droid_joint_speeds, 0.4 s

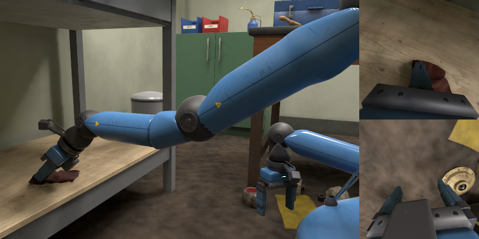R joints -41 18 84 0 -103 41, 432 90 157, 0 0 -100, 0 -100 0, 94. L joints 39 49 39 -18 -46 -154, 642 736 266, 38 60 -71, 84 -54 0, 2. Torso joints 16. Camera -259 666 590, 92 -35 -19, -36 -93 1

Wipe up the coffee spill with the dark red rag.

[0.00, 0.00, 0.00, 0.00, 0.00, 0.00, 0.00, -0.01, -0.02, 0.10, 0.09, -0.17, -0.08, 1.00, 0.000]
